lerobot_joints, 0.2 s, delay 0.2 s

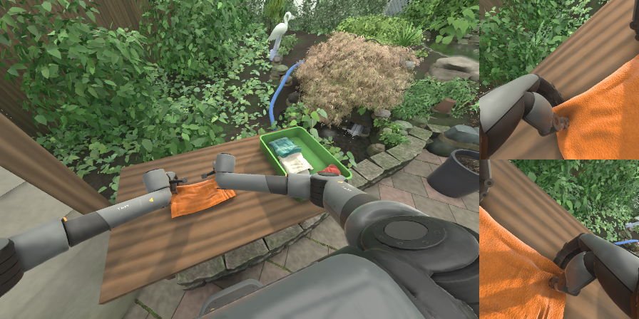R joints 39 35 -64 86 20 -60 68, 616 -92 24, -6 0 -100, 100 1 -6, 27, tips 16 25 124, 25 68 125, 6 69 125, -15 69 121. L joints 54 46 -86 89 28 -50 82, 621 124 25, -6 1 -100, -100 1 6, 26, tips 17 -25 124, 25 -68 125, 6 -68 124, -14 -68 121. Torso joints 707. Base. Camera 125 -26 681, 64 -23 -73, -33 -94 0
{"right_j1.pos": 39.4, "right_j2.pos": 34.7, "right_j3.pos": -64.5, "right_j4.pos": 86.1, "right_j5.pos": 20.2, "right_j6.pos": -60.1, "right_j7.pos": 67.6, "right_grip.pos": 28, "right_thumb_x.pos": 16.5, "right_thumb_y.pos": 25.0, "right_thumb_z.pos": 123.7, "right_index_x.pos": 25.5, "right_index_y.pos": 68.2, "right_index_z.pos": 124.6, "right_middle_x.pos": 5.6, "right_middle_y.pos": 68.6, "right_middle_z.pos": 124.6, "right_ring_x.pos": -14.5, "right_ring_y.pos": 68.9, "right_ring_z.pos": 121.0, "left_j1.pos": 54.1, "left_j2.pos": 45.7, "left_j3.pos": -85.7, "left_j4.pos": 89.0, "left_j5.pos": 28.4, "left_j6.pos": -50.3, "left_j7.pos": 81.9, "left_grip.pos": 28, "left_thumb_x.pos": 16.6, "left_thumb_y.pos": -25.4, "left_thumb_z.pos": 123.7, "left_index_x.pos": 25.5, "left_index_y.pos": -68.4, "left_index_z.pos": 124.6, "left_middle_x.pos": 5.6, "left_middle_y.pos": -68.3, "left_middle_z.pos": 124.3, "left_ring_x.pos": -14.5, "left_ring_y.pos": -68.4, "left_ring_z.pos": 121.4, "t1.pos": 706.8, "forward.pos": 0.0, "left.pos": 0.0, "turn_left.pos": 0.0}

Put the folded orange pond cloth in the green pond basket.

{"right_j1.pos": 38.8, "right_j2.pos": 35.2, "right_j3.pos": -65.4, "right_j4.pos": 85.9, "right_j5.pos": 16.2, "right_j6.pos": -57.7, "right_j7.pos": 70.4, "right_grip.pos": 39, "right_thumb_x.pos": 16.4, "right_thumb_y.pos": 19.7, "right_thumb_z.pos": 123.6, "right_index_x.pos": 25.6, "right_index_y.pos": 73.7, "right_index_z.pos": 124.7, "right_middle_x.pos": 5.6, "right_middle_y.pos": 73.7, "right_middle_z.pos": 124.6, "right_ring_x.pos": -14.7, "right_ring_y.pos": 74.1, "right_ring_z.pos": 121.1, "left_j1.pos": 52.6, "left_j2.pos": 45.6, "left_j3.pos": -85.4, "left_j4.pos": 88.6, "left_j5.pos": 22.8, "left_j6.pos": -49.3, "left_j7.pos": 84.8, "left_grip.pos": 39, "left_thumb_x.pos": 16.6, "left_thumb_y.pos": -20.1, "left_thumb_z.pos": 123.7, "left_index_x.pos": 25.6, "left_index_y.pos": -72.8, "left_index_z.pos": 124.6, "left_middle_x.pos": 5.6, "left_middle_y.pos": -73.7, "left_middle_z.pos": 124.3, "left_ring_x.pos": -14.7, "left_ring_y.pos": -74.0, "left_ring_z.pos": 121.4, "t1.pos": 707.1, "forward.pos": 0.0, "left.pos": 0.0, "turn_left.pos": 0.0}
